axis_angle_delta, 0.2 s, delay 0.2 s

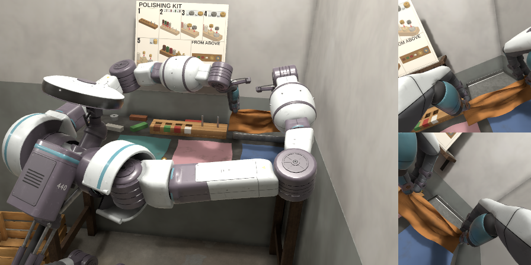R 865 -403 1005, 28 -9 -96, 87 46 21, 0, tips 21 48 155, 30 66 155, 6 65 155. L 788 -230 1005, 28 -10 -95, -87 -46 -21, 0, tips 22 -48 154, 30 -65 155, 6 -65 152. Base. Camera -569 -868 1582, 78 47 -43, 52 -85 3

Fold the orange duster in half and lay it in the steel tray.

right position: -0.1 0.1 0.1; rotation: -0.85 -0.52 0.07 0.1; thumb: 0.4 2.7 -1.0; index: -0.1 -1.6 -0.7; middle: 0.1 -0.8 -0.4
left position: -0.1 0.0 0.1; thumb: 0.2 -2.3 -0.9; index: -0.1 1.6 -0.7; middle: 0.0 0.3 -0.1
base: -4.4 -1.3 6.7
